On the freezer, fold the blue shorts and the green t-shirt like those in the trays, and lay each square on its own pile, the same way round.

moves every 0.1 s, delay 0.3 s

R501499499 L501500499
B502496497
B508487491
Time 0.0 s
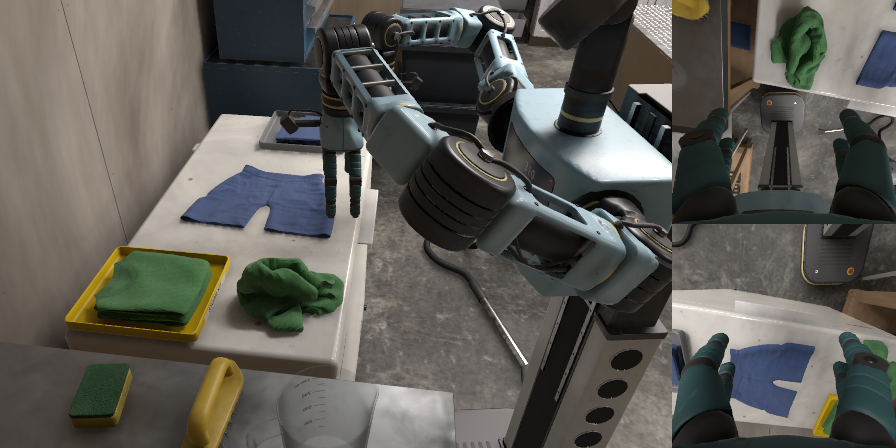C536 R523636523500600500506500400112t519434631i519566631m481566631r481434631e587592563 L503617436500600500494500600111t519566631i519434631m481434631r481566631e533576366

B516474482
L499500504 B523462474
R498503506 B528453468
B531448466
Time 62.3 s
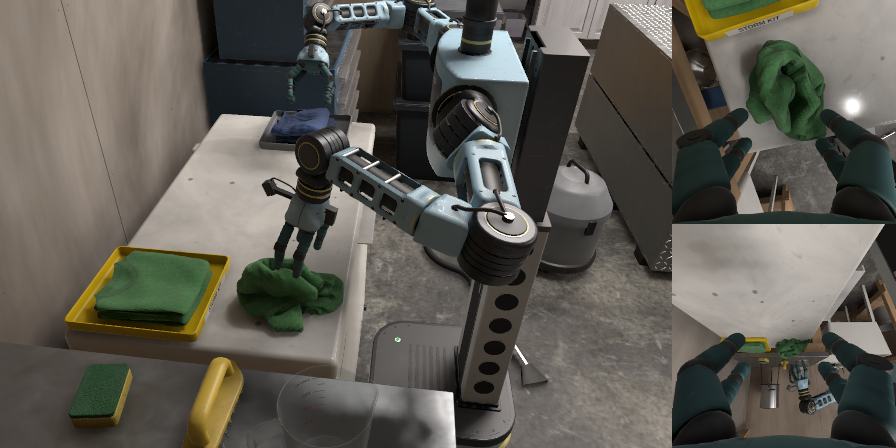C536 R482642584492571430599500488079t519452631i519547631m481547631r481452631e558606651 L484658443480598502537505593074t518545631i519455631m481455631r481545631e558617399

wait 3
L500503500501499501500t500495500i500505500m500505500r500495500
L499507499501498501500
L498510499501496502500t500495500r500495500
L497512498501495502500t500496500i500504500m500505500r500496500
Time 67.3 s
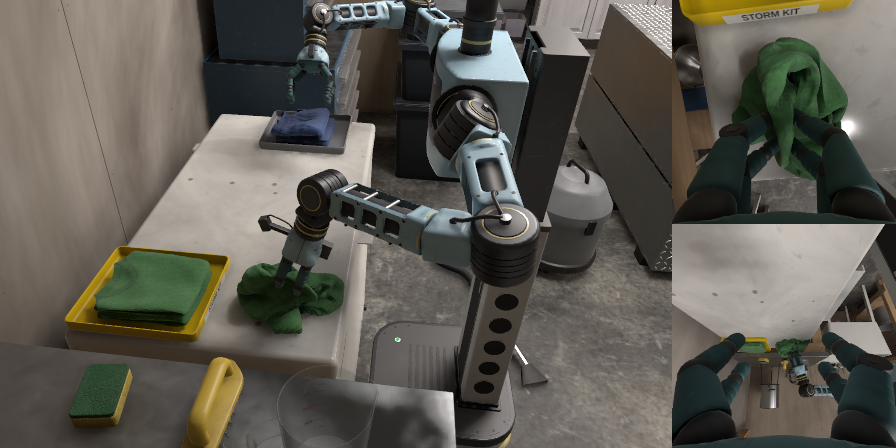C536 R482642584492571430599500488079t519452631i519547631m481547631r481452631e558607651 L480675442471596504522503597002t518509633i519491634m481491632r481509632e561618399

Lt500482492i500526486m500524487r500476487
Lt500473485i500538473m500537473r500463474
Lt500469479i500544464m500542464r500458465
hold
Lm500542465
hold
Lt500470480
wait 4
L500493501500499500500
L500487501500498500500
L499480502
L500477503500498500500
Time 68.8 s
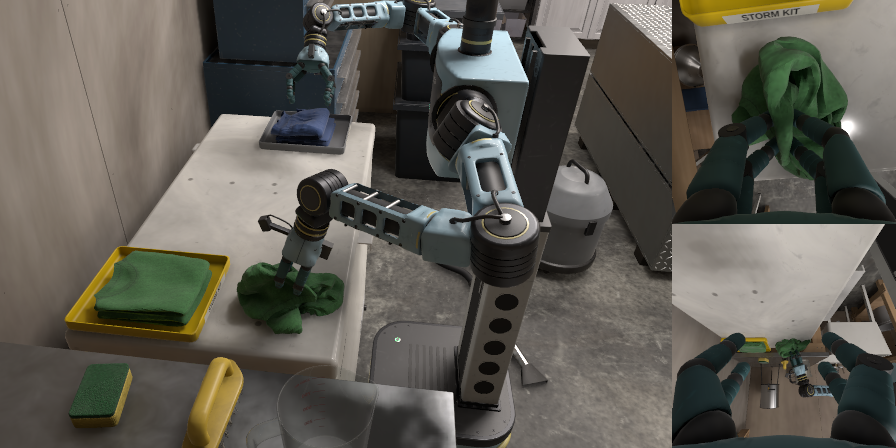C536 R482642584492571430599500488079t519452631i519547631m481547631r481452631e558607651 L480675442471596504522503597000t518508632i519492633m481492633r481509632e561618399

L499474504500497500500
L499472506501497500500
L498470507501496500500
L497469508501496500500
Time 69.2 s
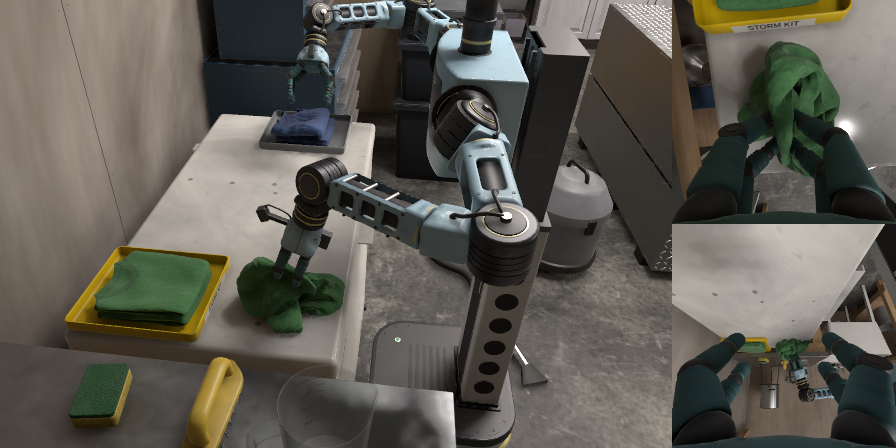C536 R482642584492571430599500488079t519452631i519547631m481547631r481452631e558607651 L479668443471596503520503598000t518508632i519492633m481492633r481509632e560617399

L497468510502494500500
L497469511503492501500
L496469513504491501500
L496469515504490501500
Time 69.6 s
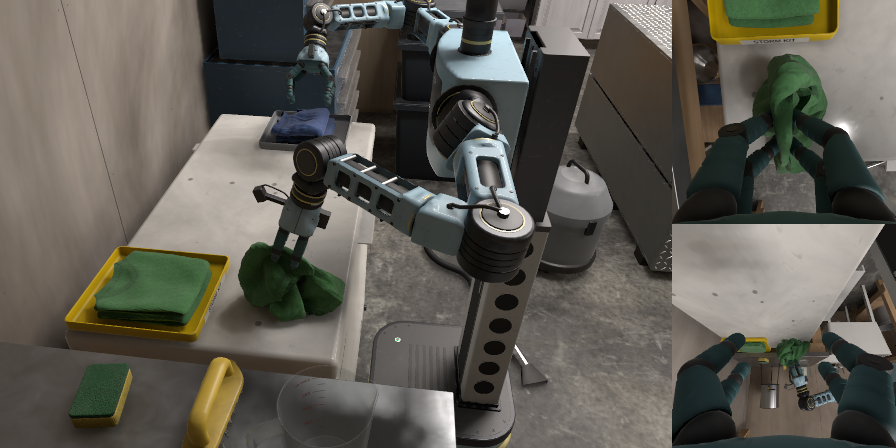C536 R482642584492571430599500488079t519452631i519547631m481547631r481452631e558607651 L478659445471596503516502599000t518508632i519492633m481492633r481509632e557616399

L495470517503490501500
L495471519503490501500
L495473520503491501500
L496475520503491501500
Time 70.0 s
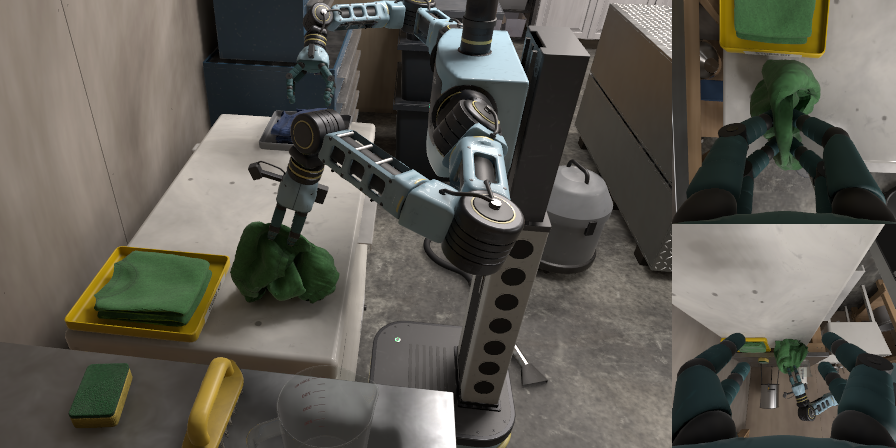C536 R482642584492571430599500488079t519452631i519547631m481547631r481452631e558607651 L477649449469595504506498600000t518508632i519492633m481492633r481509632e552612399

L496477519503492501500
L496479519503493502500
L496482517503494502500
L497485515503494501500
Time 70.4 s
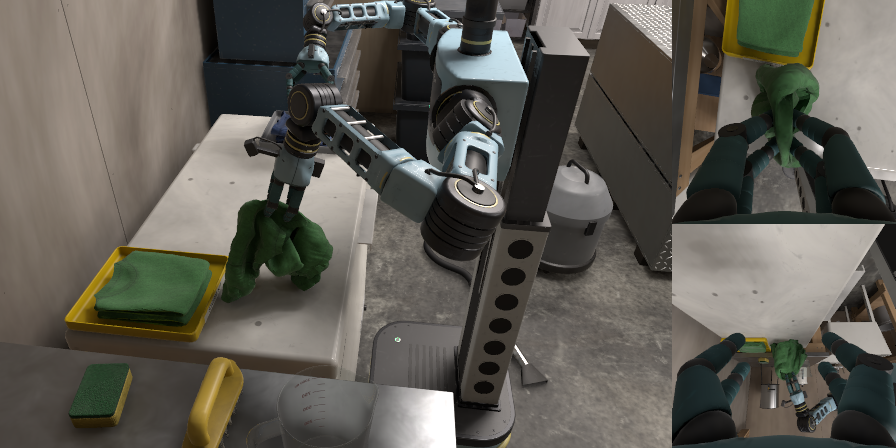C536 R482642584492571430599500488079t519452631i519547631m481547631r481452631e558607651 L475641455468595503495495600000t518508632i519492633m481492633r481509632e545607400

L498490510
hold
hold
hold
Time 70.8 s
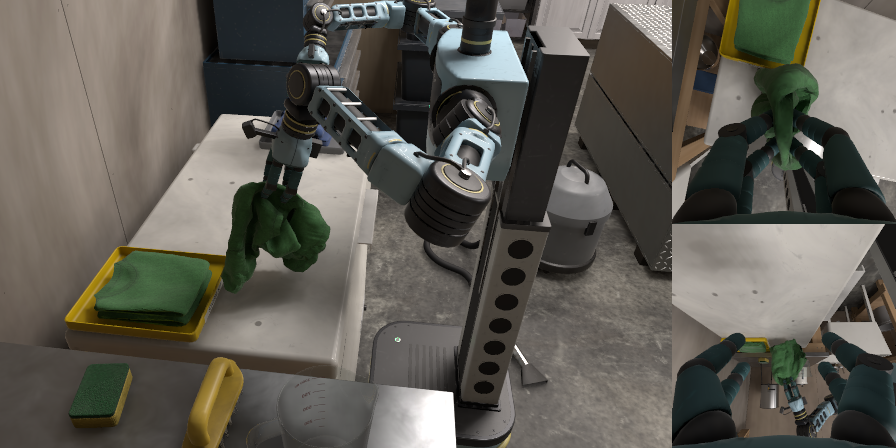C536 R482642584492571430599500488079t519452631i519547631m481547631r481452631e558607651 L473635461466594504488492599000t518508632i519492633m481492633r481508632e540603402

hold
hold
hold
hold
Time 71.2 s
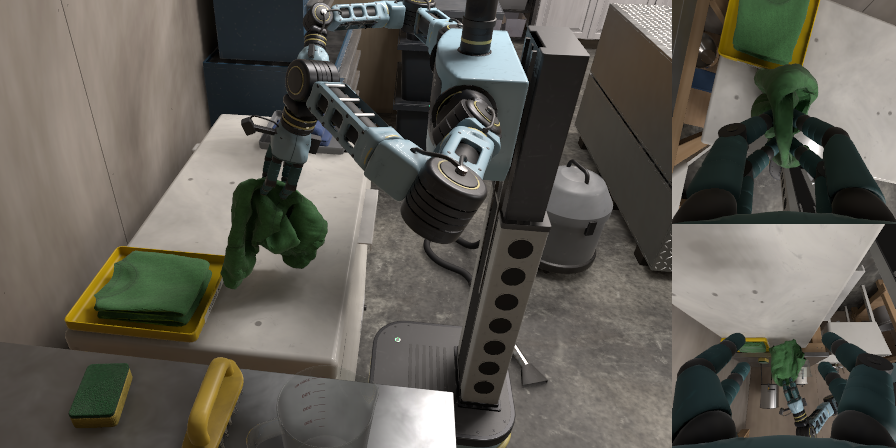C536 R482642584492571430599500488079t519452631i519547631m481547631r481452631e558607651 L473634462466594504487491599000t518508632i519492633m481492633r481508632e538601402

hold
hold
hold
hold
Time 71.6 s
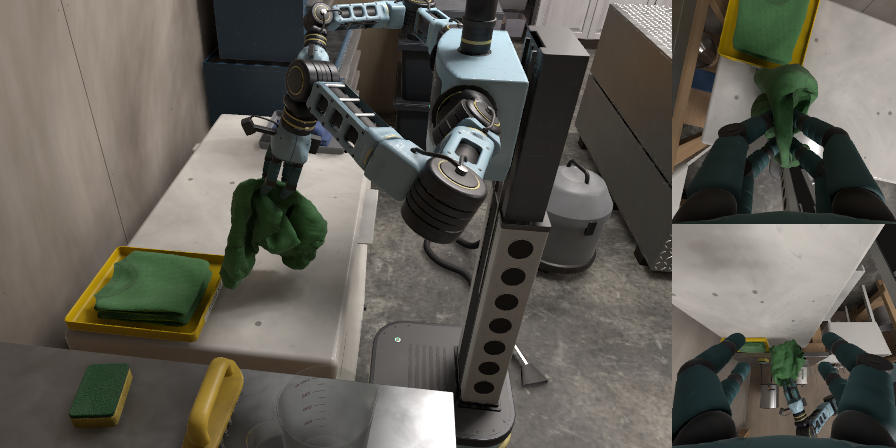C536 R482642584492571430599500488079t519452631i519547631m481547631r481452631e558607651 L473634462466594504487491599000t518508632i519492633m481492633r481508632e538601402

hold
hold
hold
hold
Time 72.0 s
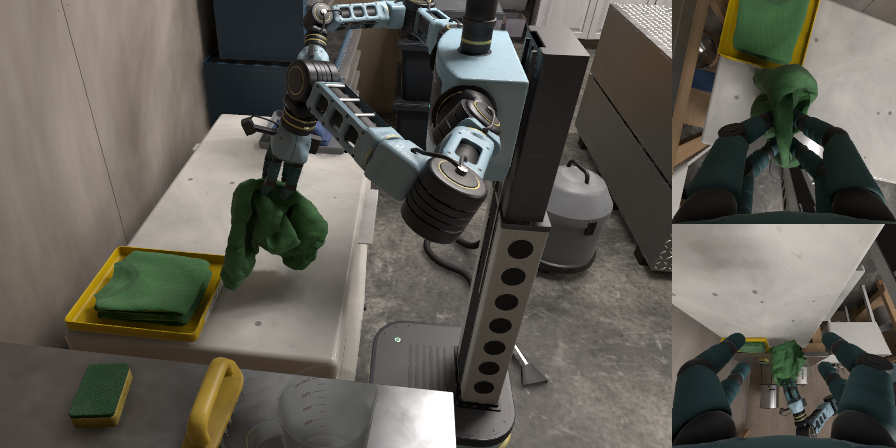C536 R482642584492571430599500488079t519452631i519547631m481547631r481452631e558607651 L473634462466594504487491599000t518508632i519492633m481492633r481508632e538601402

hold
hold
L501495507500500501500
L500491514
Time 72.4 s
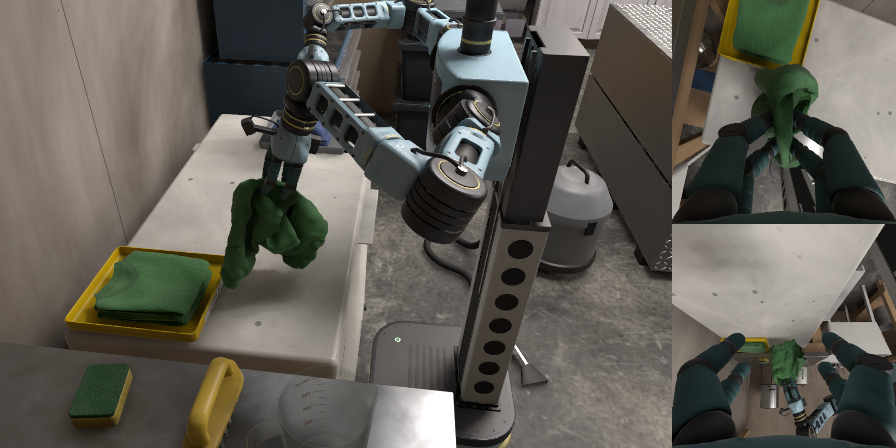C536 R482642584492571430599500488079t519452631i519547631m481547631r481452631e558607651 L473634462466594504487491599000t518508632i519492633m481492633r481508632e538601402

L499487522500500502500e484482509
L498485526
L498483530501500502500
L498481533501500502500
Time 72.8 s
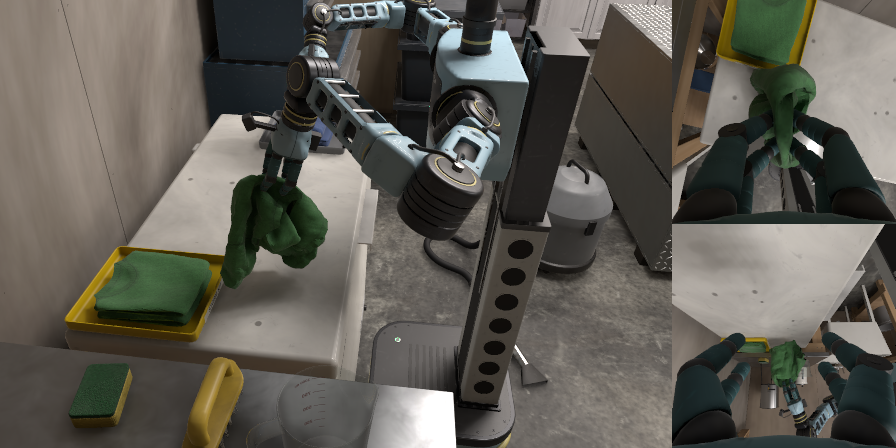C536 R482642584492571430599500488079t519452631i519547631m481547631r481452631e558607651 L472632465466594504487491599000t518508632i519492633m481492633r481508632e535599404

L498480535501500503500
L497479537501500503500
L497479538501500503500
L497478538e479473526
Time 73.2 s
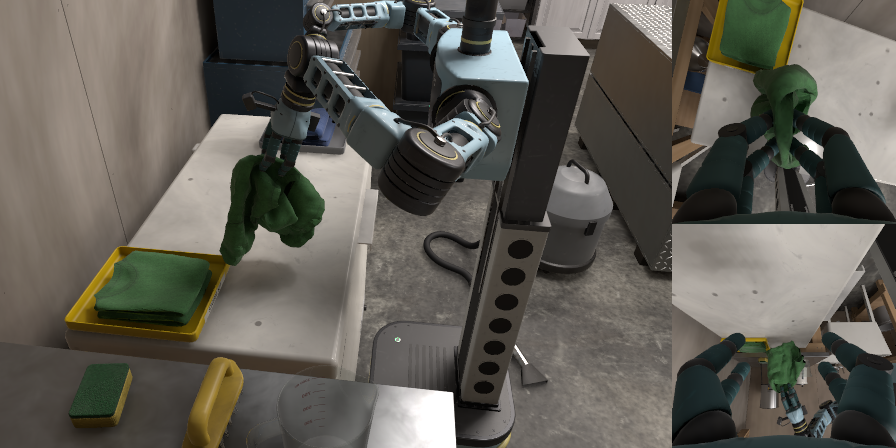C536 R482642584492571430599500488079t519452631i519547631m481547631r481452631e558606651 L471627474464593504487491599000t518508632i519492633m481492633r481508632e530593407

L498479537501500502500
L498479535501500503500
L498481533
L498482531501500503500
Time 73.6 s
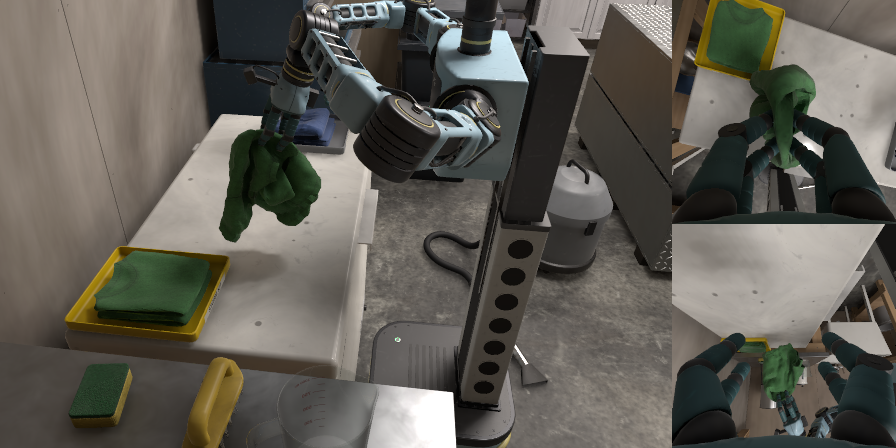C536 R482642584492571430599500488079t519452631i519547631m481547631r481452631e558606651 L469620487461592504487490599000t518508632i519492633m481492633r481508632e522585414

L498485527
L499487523501500502500
L500491514
hold
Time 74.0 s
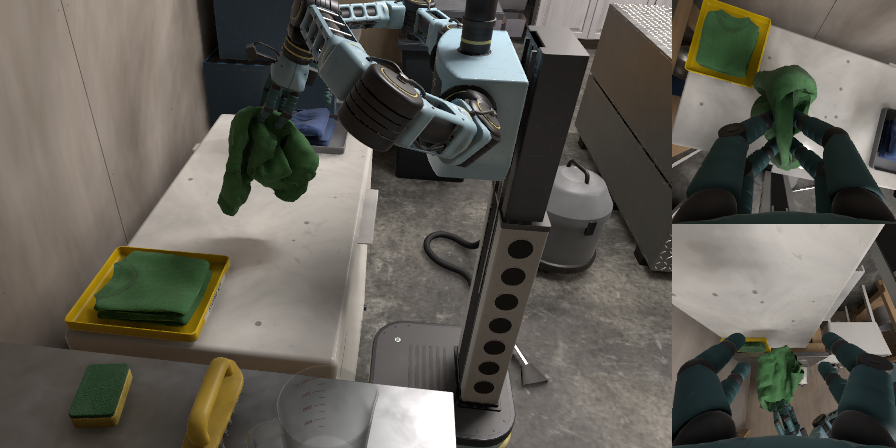C536 R482642584492571430599500488079t519452631i519547631m481547631r481452631e558607652 L468614499459591504487489599000t518508632i519492633m481492633r481508632e516576425

L501498501
hold
hold
hold
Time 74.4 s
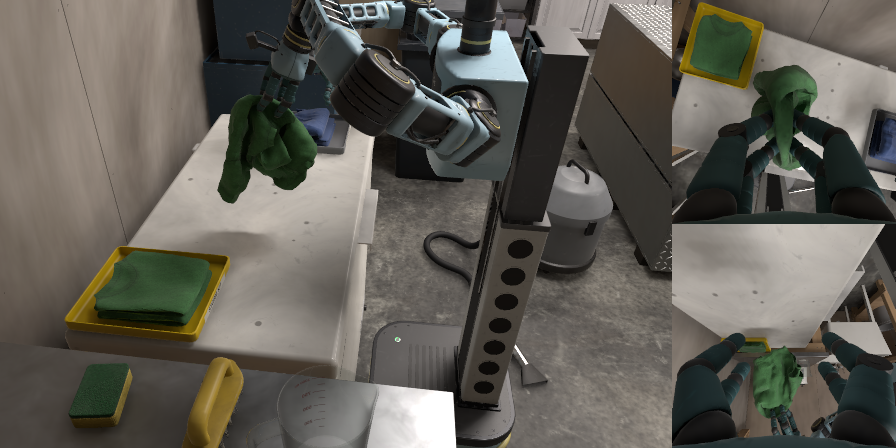C536 R482642584492571430599500488079t519452631i519547631m481547631r481452631e558607651 L468612503458591505488489599000t518508632i519492633m481492633r481508632e514575428

hold
hold
L501499498
hold
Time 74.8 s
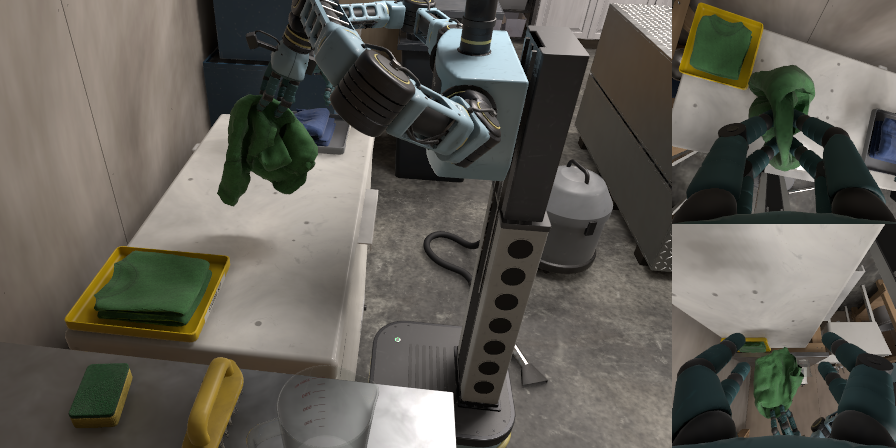C536 R482642584492571430599500488079t519452631i519547631m481547631r481452631e558607651 L468612503458591505488489599000t518508632i519492633m481492633r481508632e514575428

hold
hold
hold
hold
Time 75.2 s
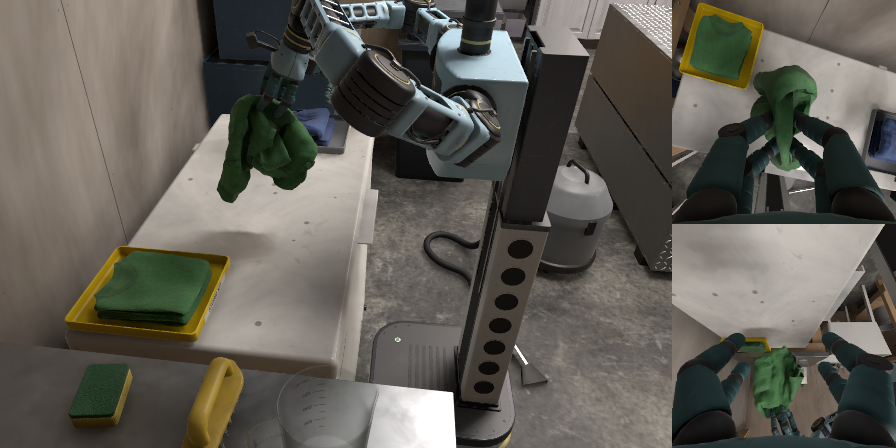C536 R482642584492571430599500488079t519452631i519547631m481547631r481452631e558607651 L468611503458591505488489599000t518508632i519492633m481492633r481508632e514575428

hold
hold
hold
hold
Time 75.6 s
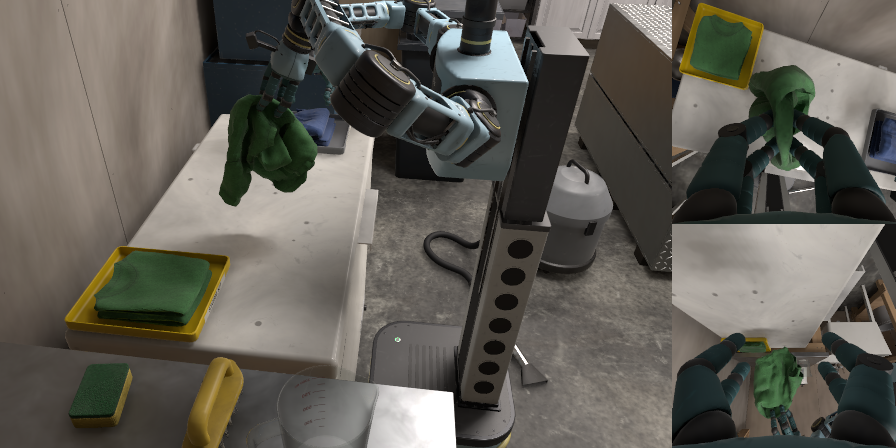C536 R482642584492571430599500488079t519452631i519547631m481547631r481452631e558607651 L468611503458591505488489599000t518508632i519492633m481492633r481508632e514575428

hold
hold
Lt501471482r500476484
Lr500507499
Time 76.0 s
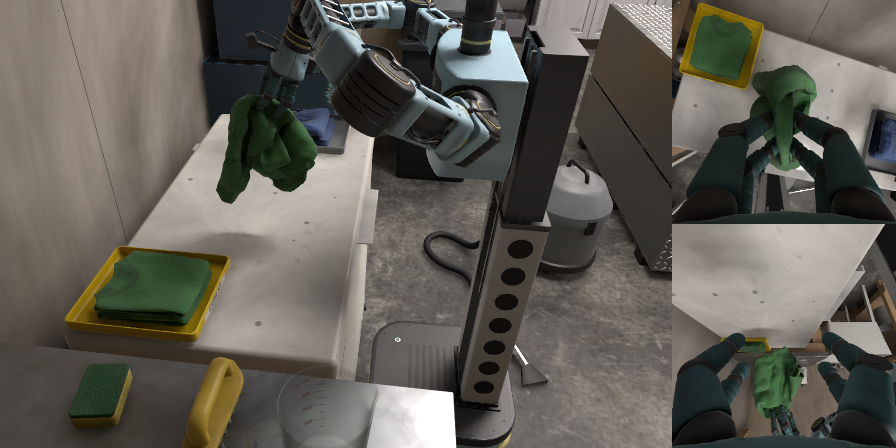C536 R482642584492571430599500488079t519452631i519547631m481547631r481452631e558607651 L468611503458591505488489599000t518508632i519492633m481492633r481508632e514575428

hold
Lr500507498
Lr500506497
hold
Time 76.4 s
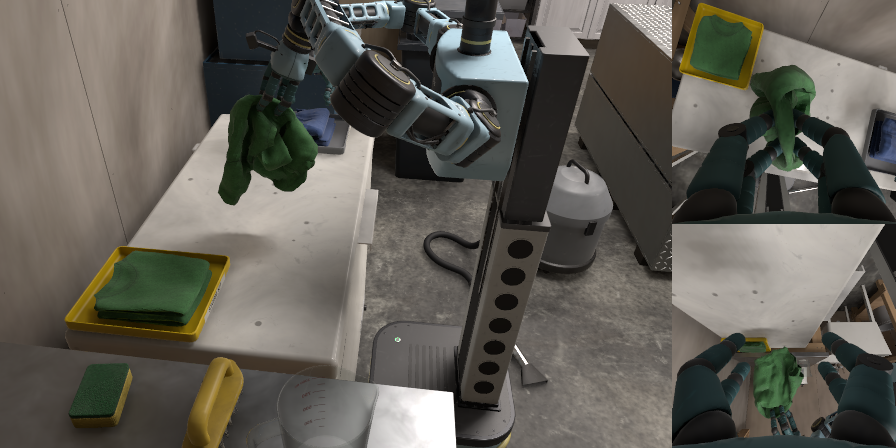C536 R482642584492571430599500488079t519452631i519547631m481547631r481452631e558607651 L468611503458591505488489599000t518508632i519492633m481502629r481518633e514575428

Lr500497498
hold
hold
hold
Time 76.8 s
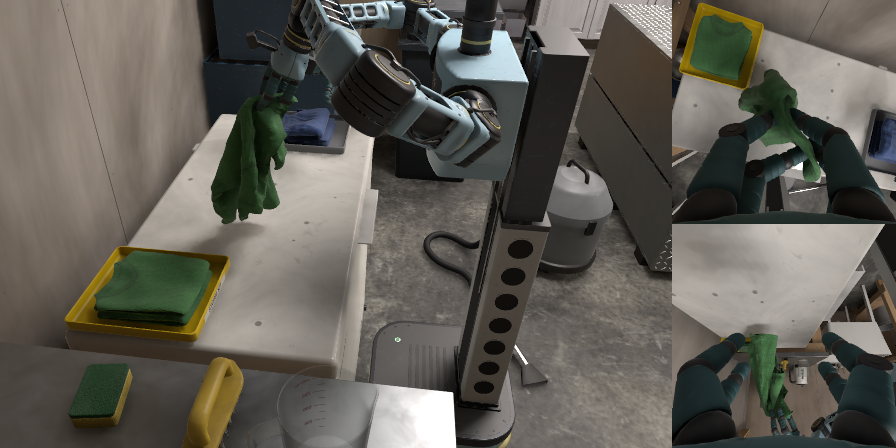C536 R482642584492571430599500488079t519452631i519547631m481547631r481452631e558607651 L468611503458591505488489599000t519508632i519492633m481520615r481535632e514575428

hold
hold
hold
hold
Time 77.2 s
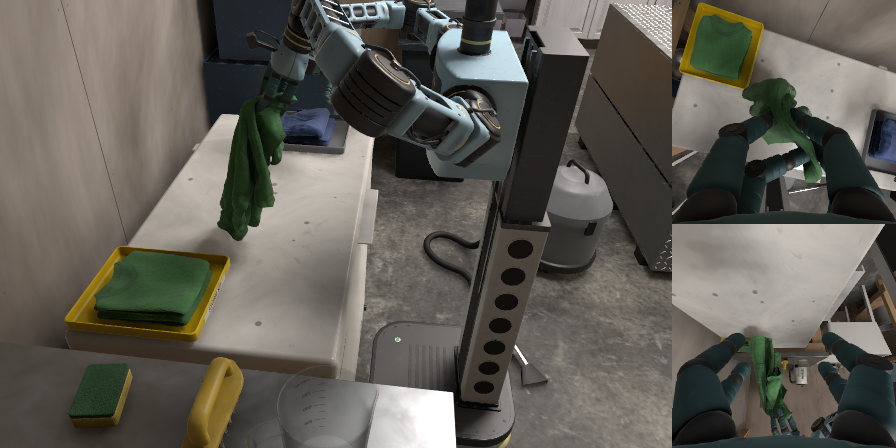C536 R482642584492571430599500488079t519452631i519547631m481547631r481452631e558607651 L468611503458591505488489599000t519508632i519492633m481520615r481535632e514575428

hold
hold
hold
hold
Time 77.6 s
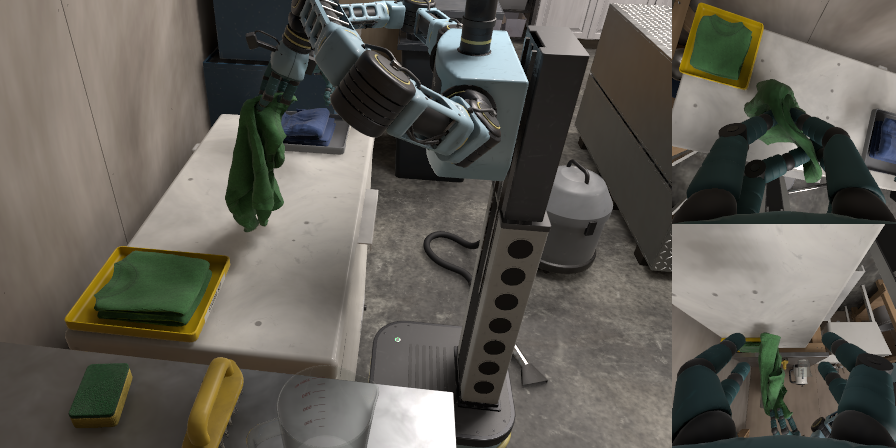C536 R482642584492571430599500488079t519452631i519547631m481547631r481452631e558607651 L468611503458591505488489599000t519508632i519492633m481520615r481535632e514575428

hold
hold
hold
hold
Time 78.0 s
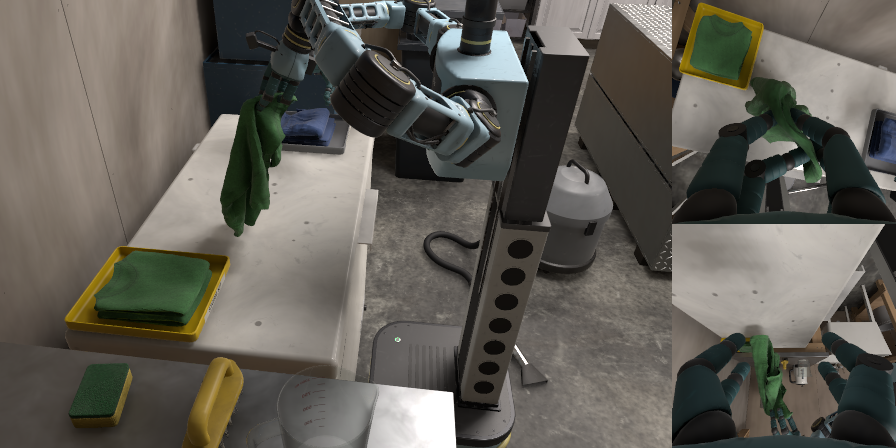C536 R482642584492571430599500488079t519452631i519547631m481547631r481452631e558607651 L468611503458591505488489599000t519508632i519492633m481520615r481535632e514575428

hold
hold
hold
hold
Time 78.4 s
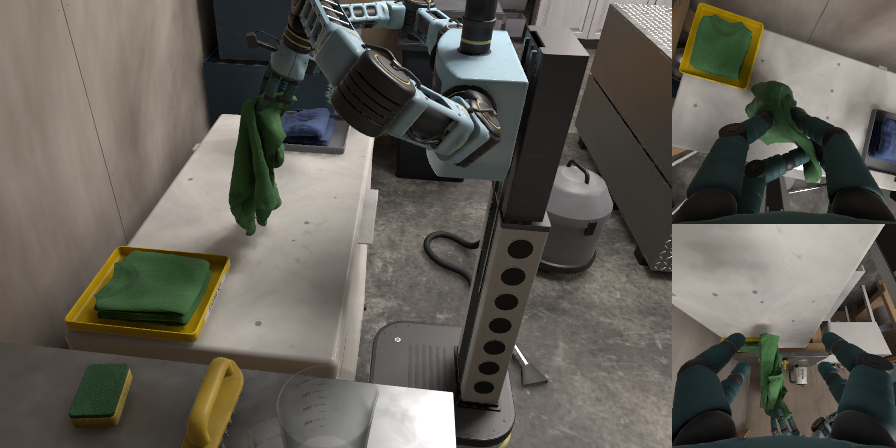C536 R482642584492571430599500488079t519452631i519547631m481547631r481452631e558607651 L468611503458591505488489599000t519508632i519492633m481520615r481535632e514575428

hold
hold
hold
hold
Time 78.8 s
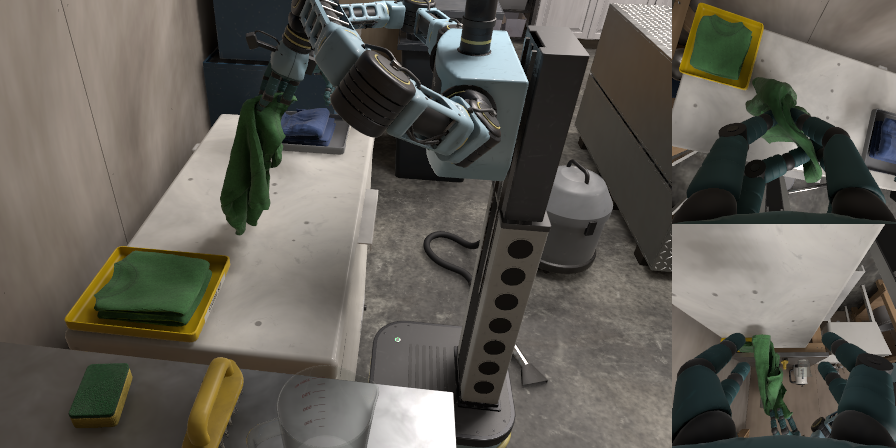C536 R482642584492571430599500488079t519452631i519547631m481547631r481452631e558607651 L468611503458591505488489599000t519508632i519492633m481520615r481535632e514575428

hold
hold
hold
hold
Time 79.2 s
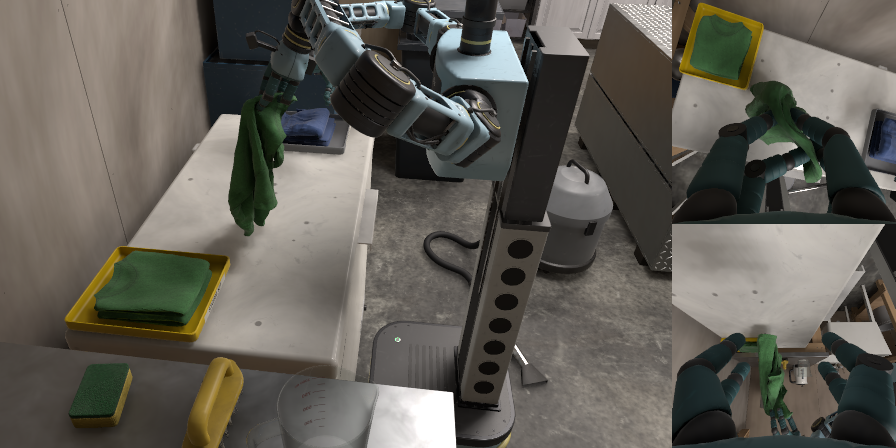C536 R482642584492571430599500488079t519452631i519547631m481547631r481452631e558607651 L468611503458591505488489599000t519508632i519492633m481520615r481535632e514575428

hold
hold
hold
Lm500491505r500487500
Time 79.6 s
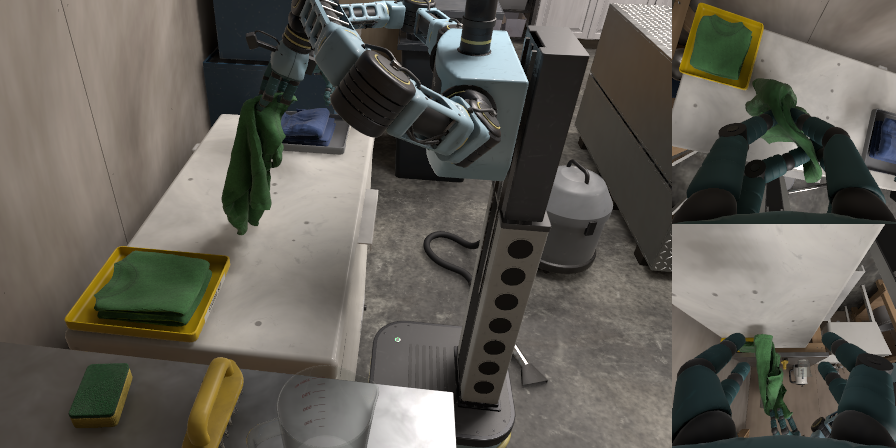C536 R482642584492571430599500488079t519452631i519547631m481547631r481452631e558607651 L468611503458591505488489599000t519508632i519492633m481520615r481535632e514575428

Lm500487510
Lm500486510r500483497
Lm500486509r500483496
Lm500485508r500484496
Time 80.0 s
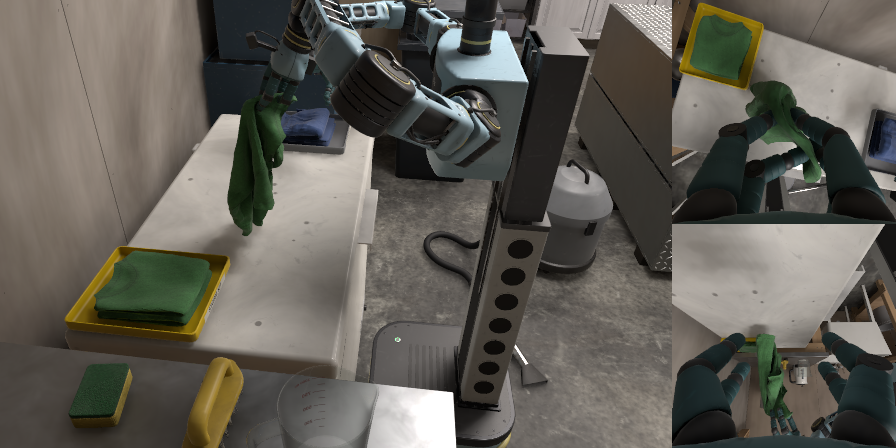C536 R482642584492571430599500488079t519452631i519547631m481547631r481452631e558607651 L468611503458591505488489599000t519508632i519492633m481517617r481532632e514575428

Lm500486506r500484495
Lr500485494
Lr500486494
Lr500487495
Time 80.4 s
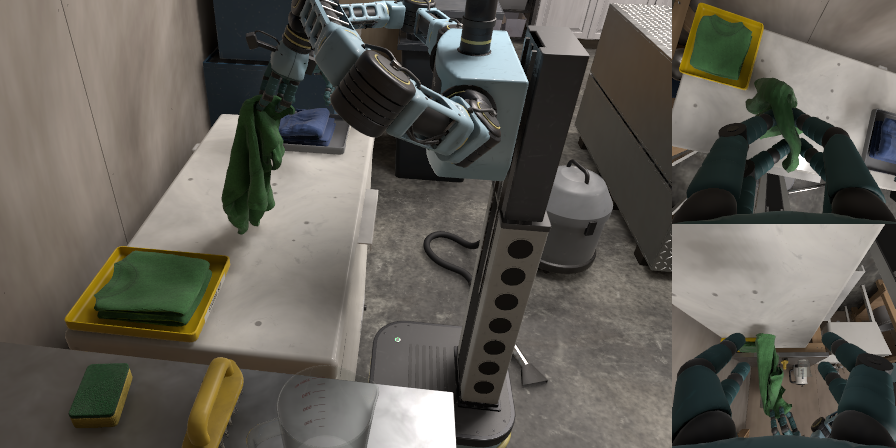C536 R482642584492571430599500488079t519452631i519547631m481547631r481452631e558607651 L468611503458591505488489599000t519508632i519492633m481499629r481517630e514575428

Lr500488496
Lr500489495
hold
hold
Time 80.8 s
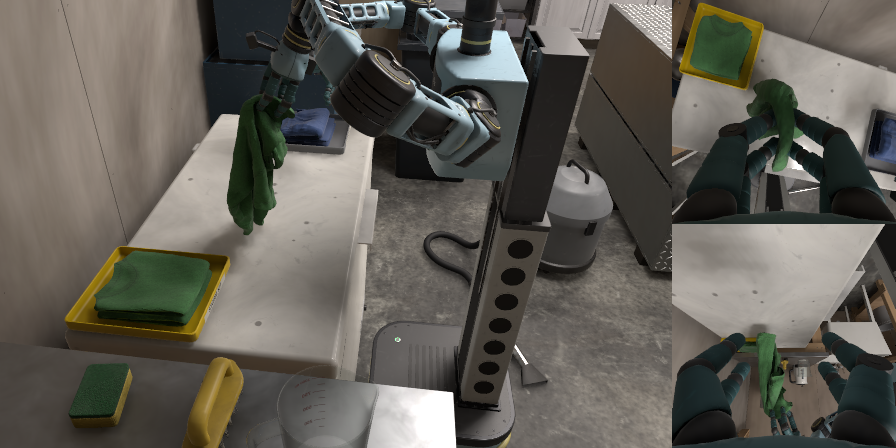C536 R482642584492571430599500488079t519452631i519547631m481547631r481452631e558607651 L468611503458591505488489599000t519508632i519492633m481490632r481506626e514575428

Lr500492496
hold
hold
hold
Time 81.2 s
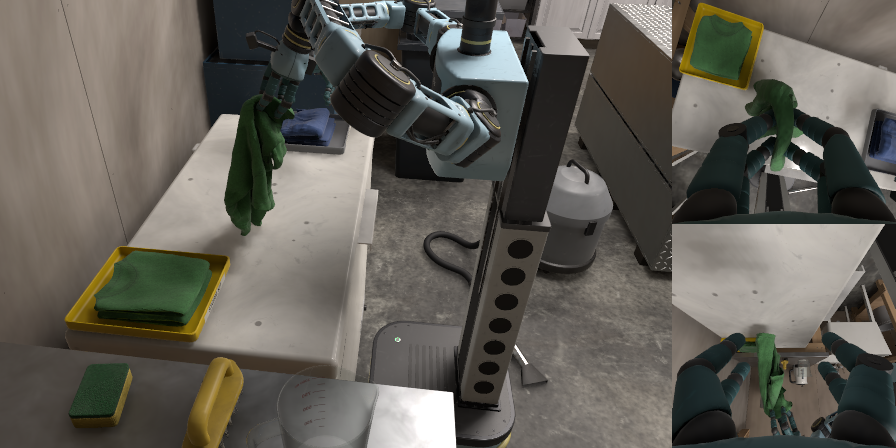C536 R482642584492571430599500488079t519452631i519547631m481547631r481452631e558607651 L468611503458591505488489599000t519508632i519492633m481487632r481503625e514575428

hold
hold
hold
hold
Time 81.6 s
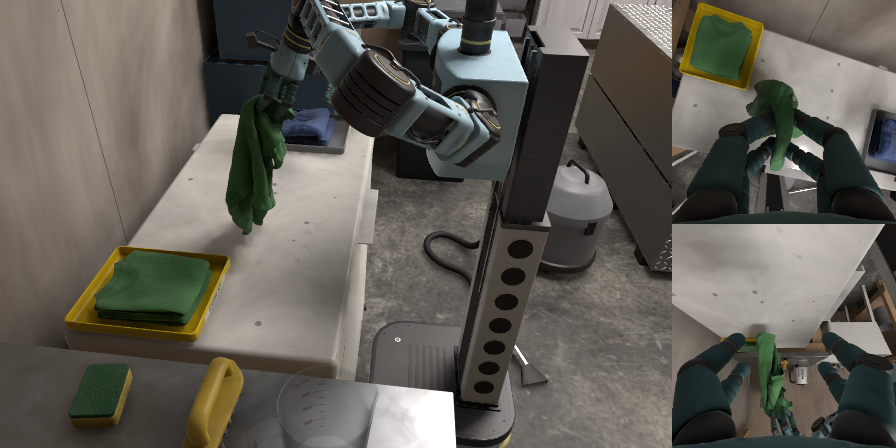C536 R482642584492571430599500488079t519452631i519547631m481547631r481452631e558607651 L468611503458591505488489599000t519508632i519492633m481487633r481502625e514575428

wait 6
Lt500493495i500520488
Lt500514499i500493499
hold
Lt500516500i500493499
Lt500511500i500491500
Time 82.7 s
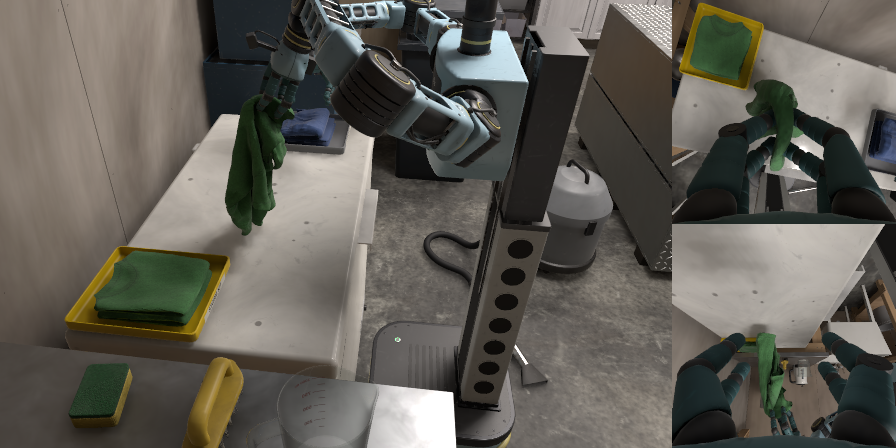C536 R482642584492571430599500488079t519452631i519547631m481547631r481452631e558607651 L468611503458591505488489599001t519509631i519493632m481487633r481502625e514575428

Li500493499
Li500494500
L501500499i500497500
hold
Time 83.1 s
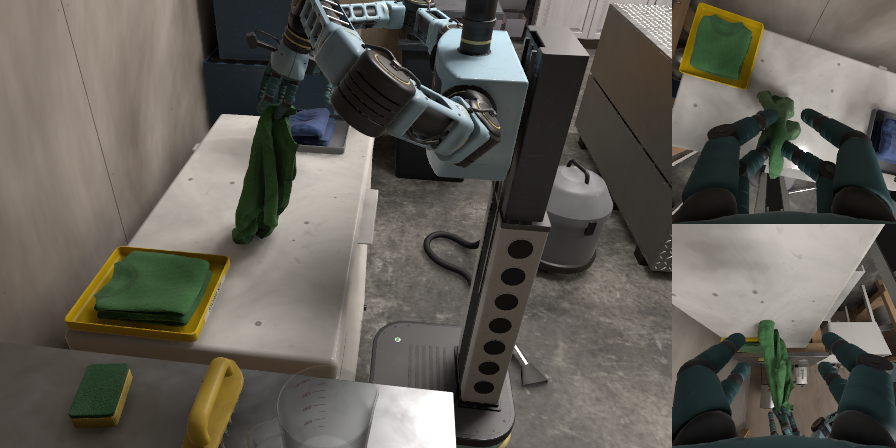C536 R482642584492571430599500488079t519452631i519547631m481547631r481452631e558607651 L468611503458591505488489599025t519526631i519485631m481486633r481501625e514575428

hold
hold
hold
hold
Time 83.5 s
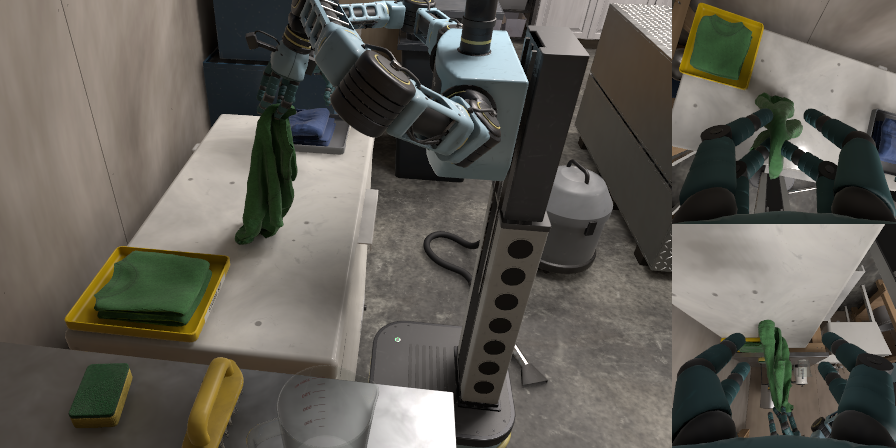C536 R482642584492571430599500488079t519452631i519547631m481547631r481452631e558607651 L468612503458591505488489599031t519528631i519481631m481486633r481501625e514575428

hold
hold
hold
hold
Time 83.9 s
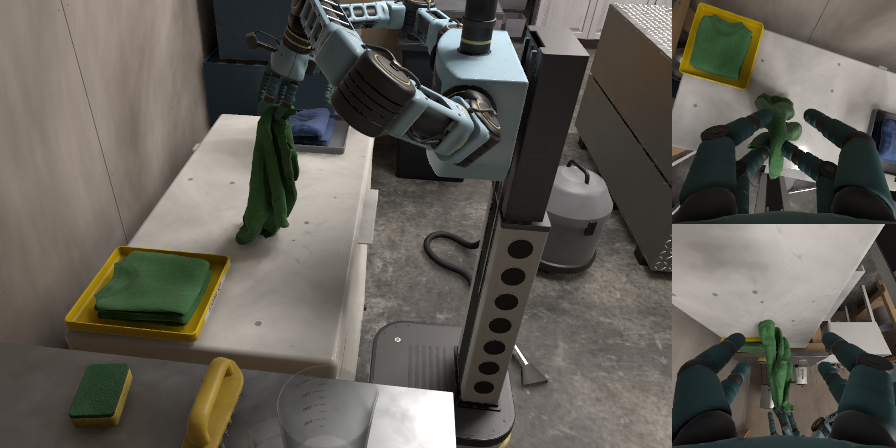C536 R482642584492571430599500488079t519452631i519547631m481547631r481452631e558607651 L468612503458591505488489599031t519528631i519481631m481486633r481501625e514575428

hold
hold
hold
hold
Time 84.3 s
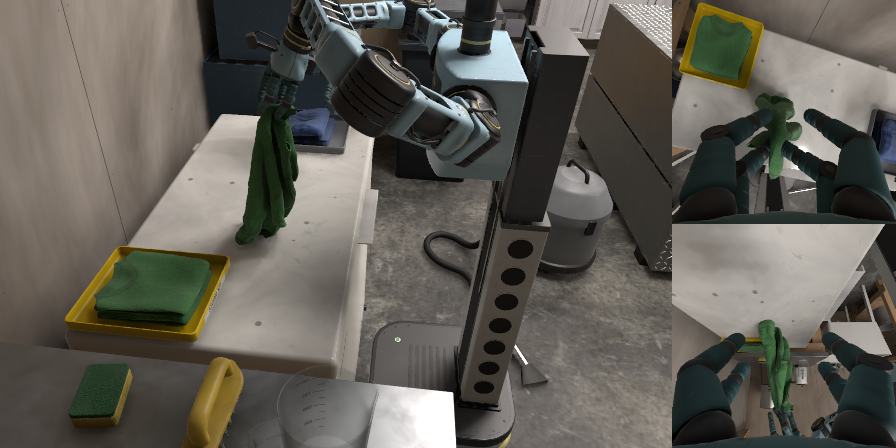C536 R482642584492571430599500488079t519452631i519547631m481547631r481452631e558607651 L468612503458591505488489599031t519528631i519481631m481486633r481501625e514575428

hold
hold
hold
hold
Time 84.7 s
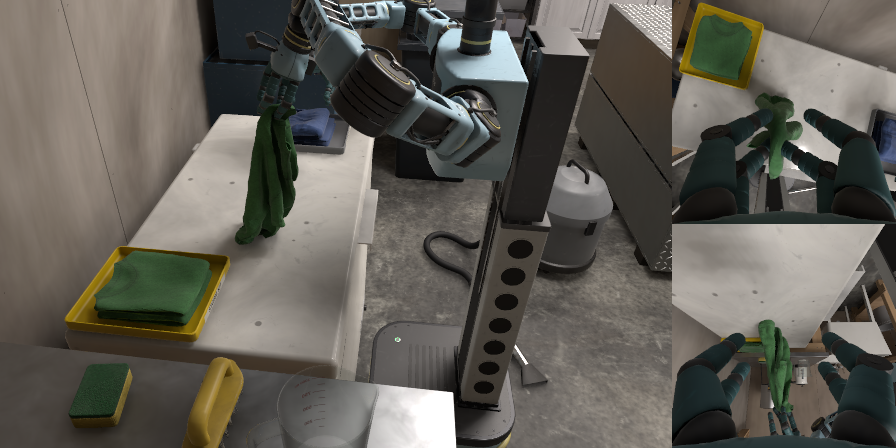C536 R482642584492571430599500488079t519452631i519547631m481547631r481452631e558607651 L468612503458591505488489599031t519528631i519481631m481486633r481501625e514575428

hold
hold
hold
Lm500510495
Lm500513494
hold
Lm500514494
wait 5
L502493500501498500500
L503486500502495500500
L504479501503493500500
L504476501504492499500e504489506
L504473502505490499500
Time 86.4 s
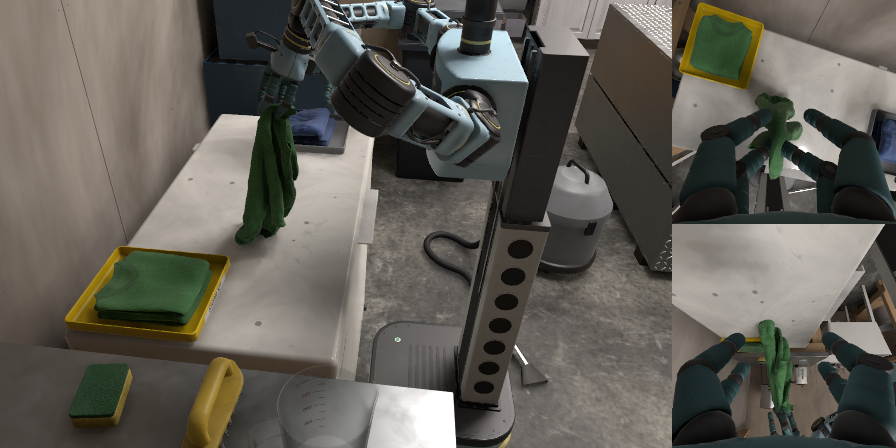C536 R482642584492571430599500488079t519452631i519547631m481547631r481452631e558607651 L468611503458591505487488598031t519528631i519481631m481487632r481501625e515574428

L504472501505489499500
L504471502505488500500
L504471502505488499500
L504472502506487499500
